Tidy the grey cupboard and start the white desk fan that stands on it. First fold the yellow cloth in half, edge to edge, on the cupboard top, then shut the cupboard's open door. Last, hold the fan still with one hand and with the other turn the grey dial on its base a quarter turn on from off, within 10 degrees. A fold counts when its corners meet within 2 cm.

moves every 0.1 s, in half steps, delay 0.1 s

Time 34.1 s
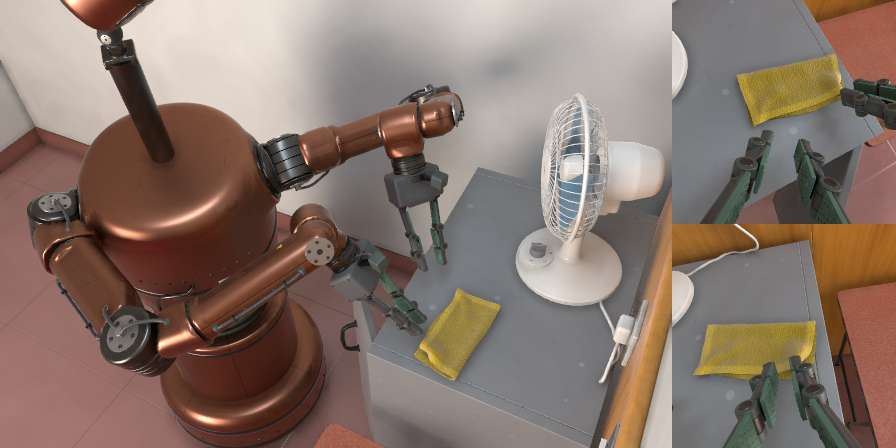C546 R519744422563574478467500406021e402718399 L529737455519587454408500461028e539722557

R511530493
R505520497
R500510500
hold
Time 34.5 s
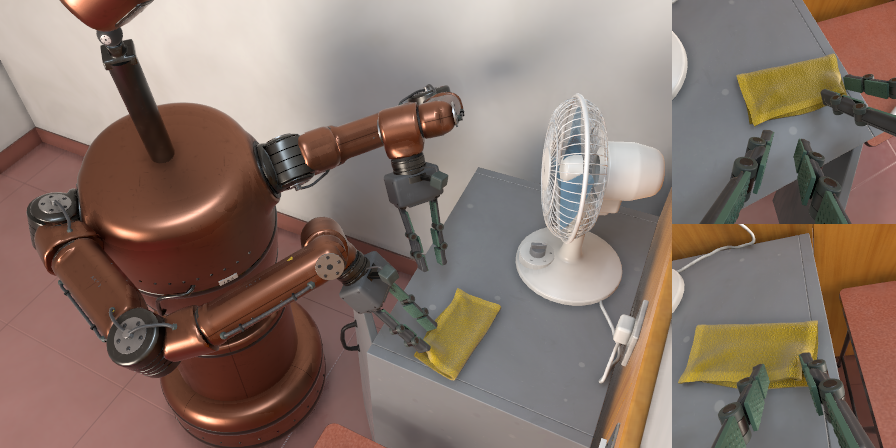C546 R522750420563574478467500406040e403721400 L529736455519587454408500461028e539722557

hold
hold
R500500500500500500460
R501502498
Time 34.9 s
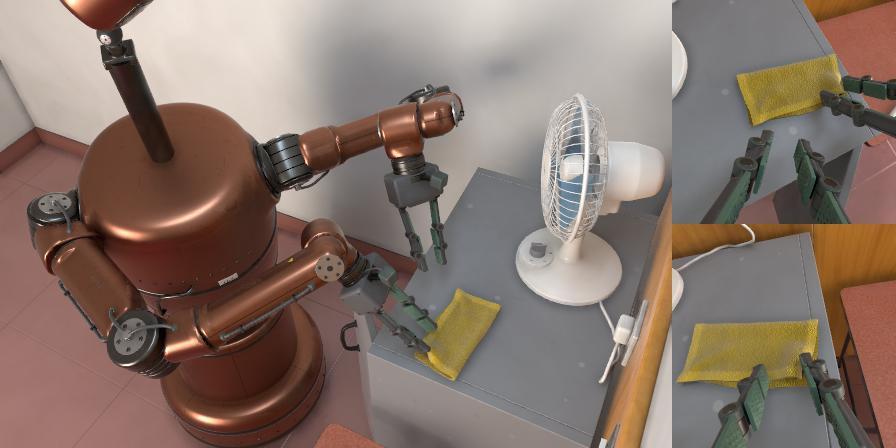C546 R522750420563574478467500406040e403721400 L529736455519587454408500461028e539722557

hold
hold
hold
hold
